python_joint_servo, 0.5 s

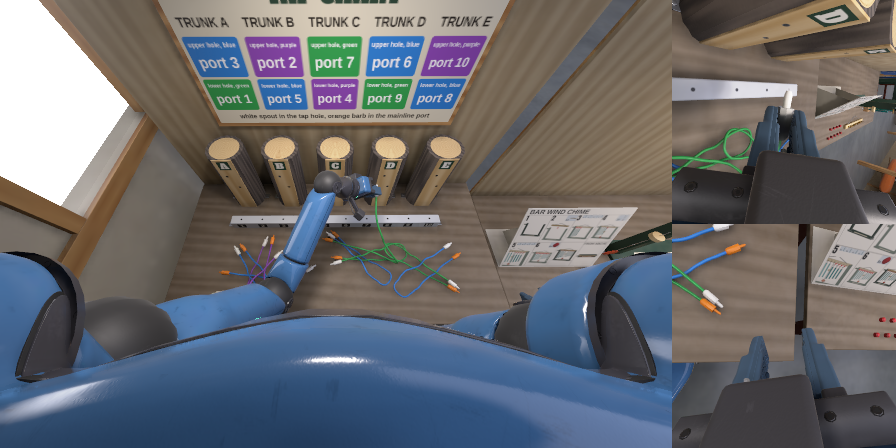R joints 86 -5 130 30 -106 -90, 211 -550 1094, 50 -22 -84, 21 -91 36, 36. L joints -26 15 100 29 -73 30, 548 -132 1116, 35 -69 -63, -13 -70 70, 15. Torso joints 831. Base. Head 0 62. Camera 95 0 1738, 47 0 -88, 0 -100 0
right.servo_j([1.500, -0.088, 2.270, 0.524, -1.851, -1.572])
right.gripper.move(0.036)
left.servo_j([-0.462, 0.267, 1.743, 0.503, -1.269, 0.526])
left.gripper.move(0.015)
torso.move(0.831)
base.move(0.000, 0.000, 0.000)
head.move(0.000, 1.081)

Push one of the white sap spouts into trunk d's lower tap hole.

left.servo_j([-0.458, 0.325, 1.425, 0.508, -1.050, 0.523])
left.gripper.move(0.000)
